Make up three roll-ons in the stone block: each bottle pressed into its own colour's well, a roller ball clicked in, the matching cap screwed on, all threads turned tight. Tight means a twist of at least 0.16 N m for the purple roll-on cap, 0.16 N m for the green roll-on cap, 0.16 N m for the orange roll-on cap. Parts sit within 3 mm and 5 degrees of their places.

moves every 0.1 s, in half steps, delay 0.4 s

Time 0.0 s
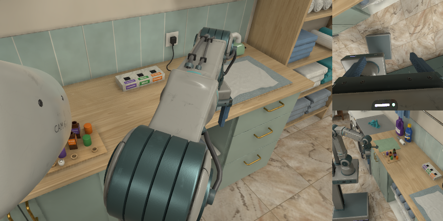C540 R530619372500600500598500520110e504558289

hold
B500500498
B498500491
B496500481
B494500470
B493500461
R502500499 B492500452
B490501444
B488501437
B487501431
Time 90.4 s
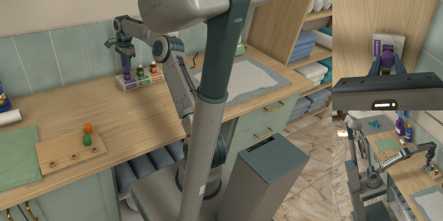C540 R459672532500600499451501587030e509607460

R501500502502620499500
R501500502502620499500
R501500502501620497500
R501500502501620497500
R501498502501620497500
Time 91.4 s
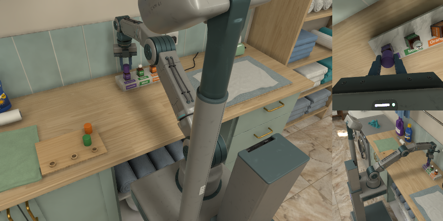C540 R459672532500600499600500499030e501606456

R501498502501620497500
R500498500501620497500
R500498500501622497500
R500498500501622497500
R500498500501620497500
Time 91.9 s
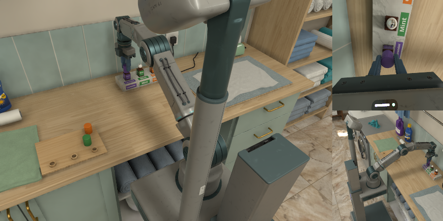C540 R459672532500600499550499413030e497606454

R500498500501620497500
R500498500499620498500
R500498500502596499500
R500498500502552499500
hold
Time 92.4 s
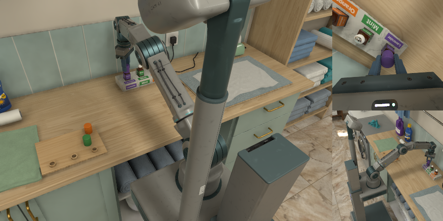C540 R459672532500600499450499413030e493606452

hold
hold
hold
hold
R500496500
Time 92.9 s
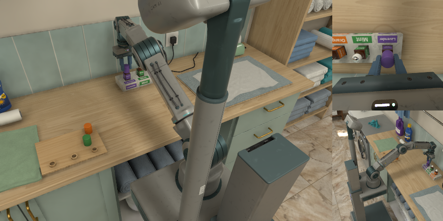C540 R459672532500600499418500443030e492607451

hold
hold
R500496500500500500511
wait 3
R500500500499474498500
R502500499499430498500
R502500499500396500500
R502500499498382501500
R500500500498380501500e523496511
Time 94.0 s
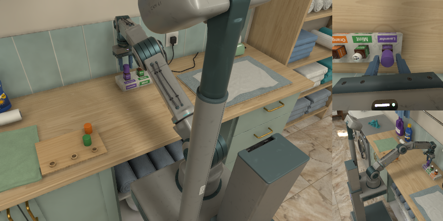C540 R459672532500600499419500442041e492607451

R501502502498380501500
R501500502499380503500
R500498500500380500500
R499500498500380500500
R500500500498382501500
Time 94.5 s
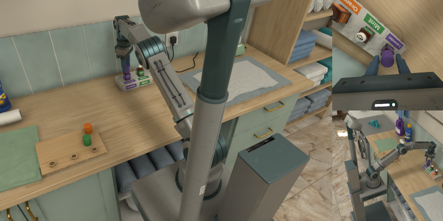C540 R459672532501600499496499400041e496606453

R502500499498382501500
R501500502498380501500
R500500500500380500500
R500500500500380500500
R500500500500380500500
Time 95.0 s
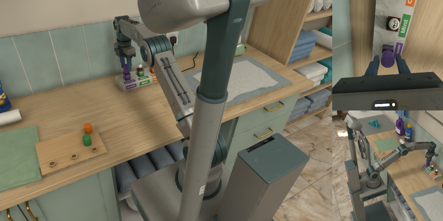C540 R459672532500600499584499445041e500606455

R500500500498380501500
R502502499498380501500
R502500499498380501500
R502498499500380500500
R500500500500380500500
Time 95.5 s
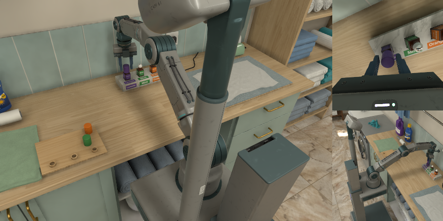C540 R459672532500600500589500545041e503606457

R500502500500380500500
R500500500498380501500
R500500500498380501500
R500500500498380501500
R500500500500380500500
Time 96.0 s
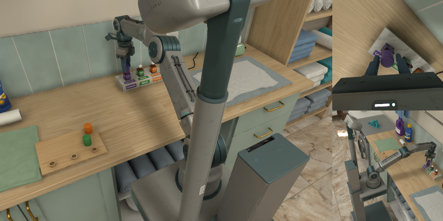C540 R459672532501600499507501600041e507607459

R500500500501380502500
R500500500501380502500
R500500500498380501500
R500500500498406501500
R500500500500450500500
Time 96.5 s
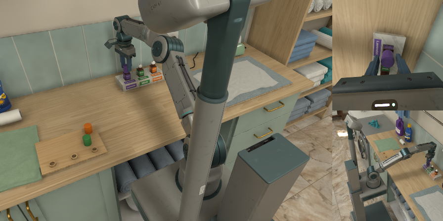C540 R459672532501600499424501565041e509608461

hold
hold
R500500500500500500460
hold
hold
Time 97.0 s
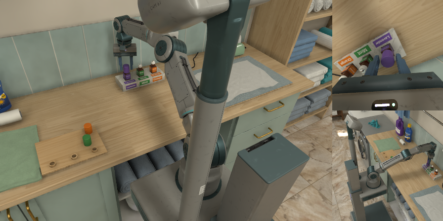C540 R459672532501600499401501486041e512609462

hold
R500500500500526500500e503504503
R500500500500570500500
R500500500500606500500
R500500500500618500500
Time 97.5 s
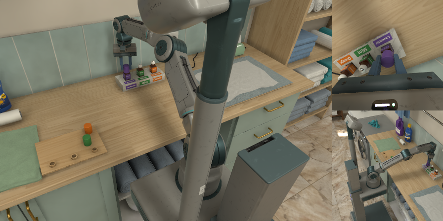C540 R459672532501600499401500485030e512609462

R500500500502620499500
R500500500502620499500
R500500500501620497500
R500500500501620497500
R500500500502622499500
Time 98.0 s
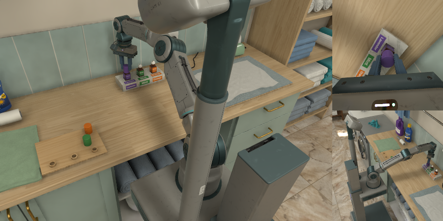C540 R459672532500600499416501554030e510608461

R501500502502622499500
R501500502502620499500
R501500502501620497500
R501500502501620497500
R501500502501620497500
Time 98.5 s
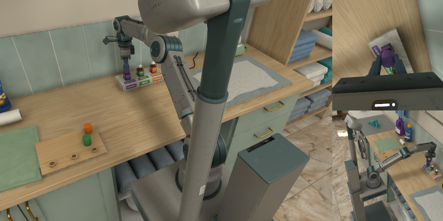C540 R459672532500600499504501600030e507606459

R501500502502620499500
R501498502502622499500
R501498502501622497500
R501498502501620497500
R501498502501620497500
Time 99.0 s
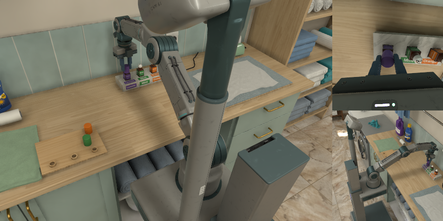C540 R459672532500600499588501547030e503606457

R501498502501620497500
R501498502501620497500
R501498502501620497500
R501498502501622497500
R501498502501622497500
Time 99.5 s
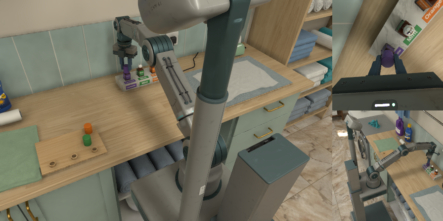C540 R459672532499600499585500447030e499605455

R500498500501620497500
R500498500501620497500
R500498500501620497500
R500498500502620499500
R500498500502596499500
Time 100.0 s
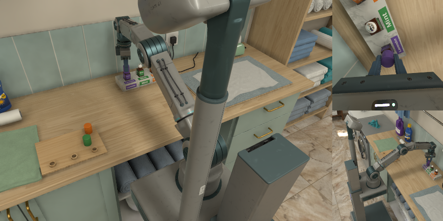C540 R459673532500600499497499400030e495606453

R500498500500552500500
hold
hold
hold
R500498500500500500511
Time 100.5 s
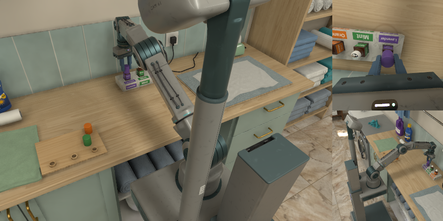C540 R459673532500600499418499443030e492607451

hold
hold
hold
R502500499499476498500
R502500499500432500500
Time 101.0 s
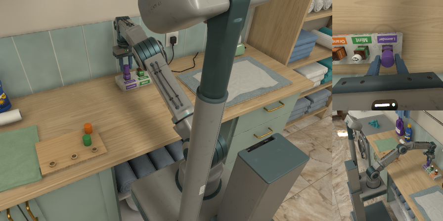C540 R459672532500600499417499445041e492607451

R500500500500396500500
R501500502500384500500
R501500502500382500500
R500500500498382501500
R502500499498382501500
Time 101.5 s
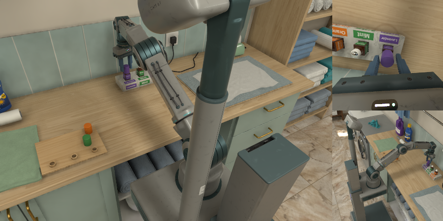C540 R459672532500600499444499417041e493607452

R500500500498382501500
R500500500500382500500
R500500500500382500500
R502500499498382501500e521500512
R502500499498382501500
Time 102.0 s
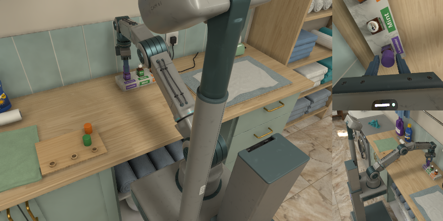C540 R459672532500600499542499409041e497606454

R502500499498384501500
R500500500500384500500
R500500500500382500500
R500500500498382501500
R500500500498382501500
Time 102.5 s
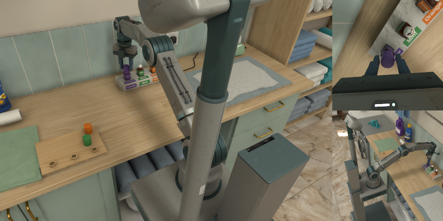C540 R459672532500600499599500488041e501606456

R500500500500382500500
R500500500500382500500
R500500500500382500500
R500502500498406501500
R501500502500450500500
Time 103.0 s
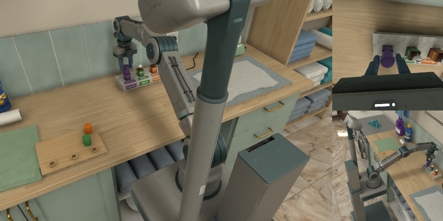C540 R459673532500600499562501578041e505606458

R500498500
hold
R500500500500500500460
hold
hold
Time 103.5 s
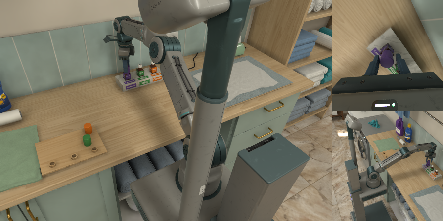C540 R459673532501600499504501600041e506607459

R501500502
R501500502500526500500
R501500502500570500500
R501500502500606500500
R501500502502618499500
R501500502502622499500
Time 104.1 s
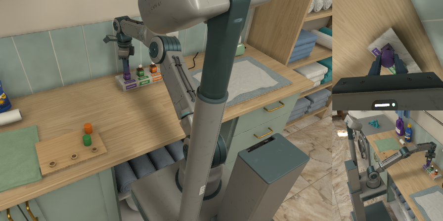C540 R459672532501600499504501600030e506607459

R501500502502622499500
R501500502502622499500
R501500502502620499500
R501500502501620497500
R501500502501620497500
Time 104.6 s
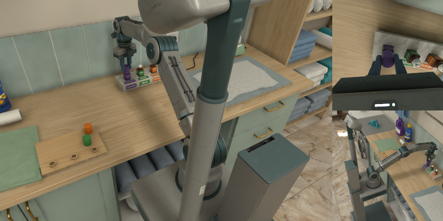C540 R459673532500600499582501558030e503606457

R501498502501620497500
R501498502501622497500
R501498502501618497500
R501498502501614497500
R501498502501606497500
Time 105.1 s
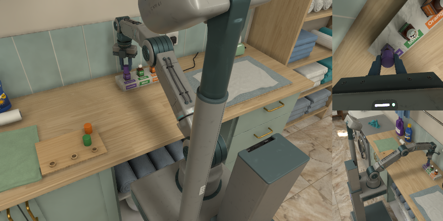C540 R459673532500600499591500459030e499606455

R501498502501600497500e492502496
R500498500501590497500
R500498500499582498500
R500498500499574498500
R500498500502568499500
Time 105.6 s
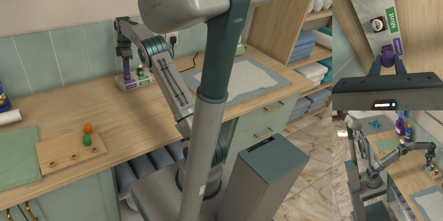C540 R459673532500600499518499402030e496606453

R501498502502550499500
R500498500500528500500
hold
hold
R502498499500500500515
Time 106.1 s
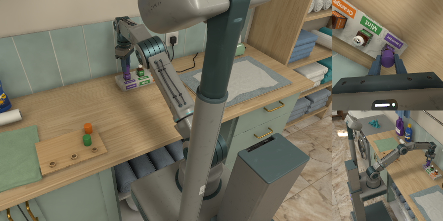C540 R459673532500600499455500411030e494606452

hold
R500500500
hold
R500498500500498500500
R502482499500486500500
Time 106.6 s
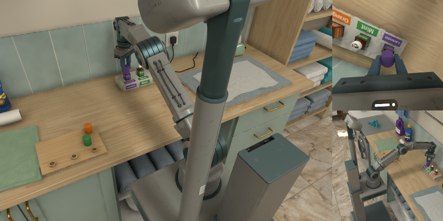C540 R459673532500600499449500414044e494606452

R501464497500470500500
R496454484500454500500
R491456463500442500500
R481472430500426500500
R476490404500412500500
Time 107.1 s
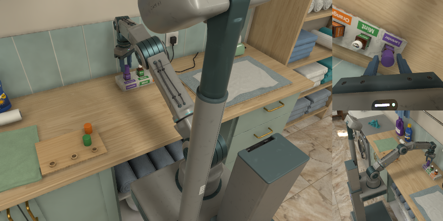C540 R459671532500600499455499411044e495606452

R473506389500404500500
R473514384499402498500
R473518384497402499500
R472518387497402499500
R472518387498402501500
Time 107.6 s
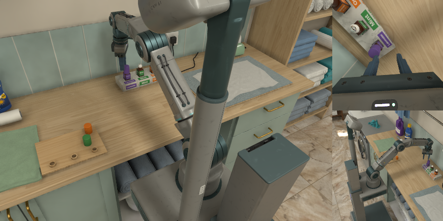C540 R455664517500600500514500401044e497589439

R472518387498402501500
R472518385498402501500
R472518387500402500500
R472518387500402500500
R472518387498402501500
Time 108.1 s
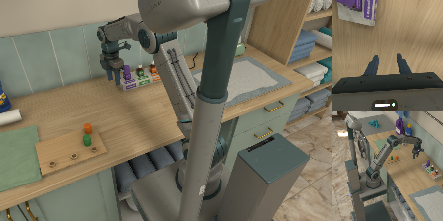C540 R449668491501600500579500439044e501578427

R472518387498402501500
R472518385498402501500
R472518385500402500500
R472520387500404500500
R474520391499406503500
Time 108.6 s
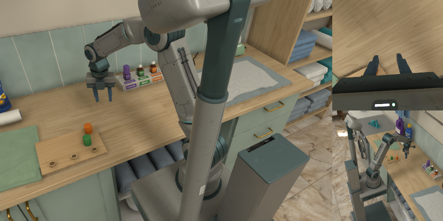C540 R442673460500600500596500528044e505571416

R476520396499410503500e494502496
R480520420499430503500
R488520449500452500500
R494512477500476500500
hold
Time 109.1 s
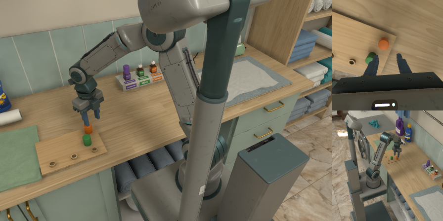C540 R435678431499600500543501590044e505569412

hold
hold
hold
hold
R501502502
